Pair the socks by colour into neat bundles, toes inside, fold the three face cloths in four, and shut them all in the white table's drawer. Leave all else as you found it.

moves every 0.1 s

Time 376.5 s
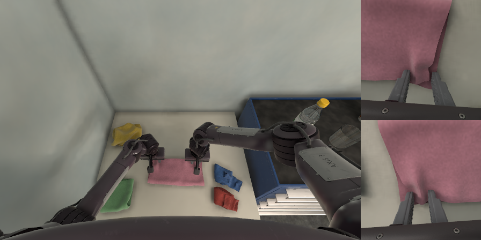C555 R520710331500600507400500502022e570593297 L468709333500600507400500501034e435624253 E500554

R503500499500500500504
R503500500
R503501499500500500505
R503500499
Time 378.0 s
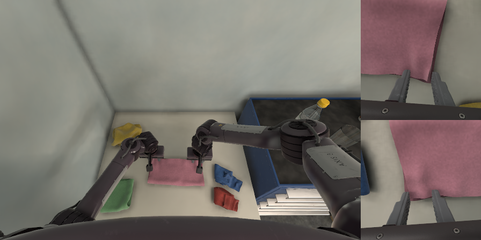C555 R522704331500600507400500502035e575590297 L468704333500600507400500502034e435624251 E500554

R494486490500500500519 L490474503501500500500
R488493485499500500500 L482477505503499500500
R483495481498500500512 L475479506503499500500
R480496478498500500500e488502502 L471483507503499500500
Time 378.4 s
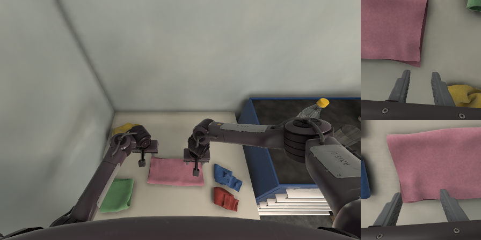C555 R517700325500600505400500502064e575590298 L460693336500599511400500501034e434625247 E500554

R479498478498500500515 L471488507503499500500
R479499480 L473494507502500500500
R479501480499500500516 L476497507502500500500
R478503481498500500500 L478498507502500500500
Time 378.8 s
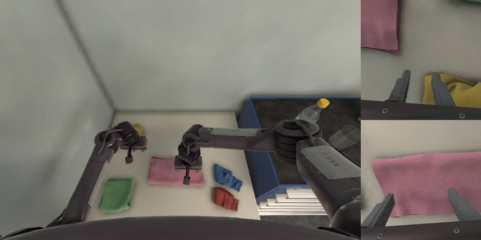C555 R508700317500600503400500502093e570592298 L449691339500599514400500500034e432625247 E500554

R477505481498500500517 L479499507502500500500
R475507481499500500500 L479499508
R476508481499500500500 L481499507502500500500
R485504488 L489499503
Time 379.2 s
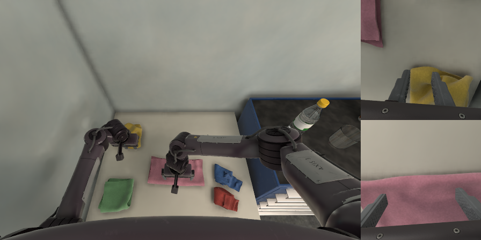C555 R497703308500600501400500502110e561597296 L439690343500599517400500500034e429624248 E500554

L497500500
hold
hold
hold
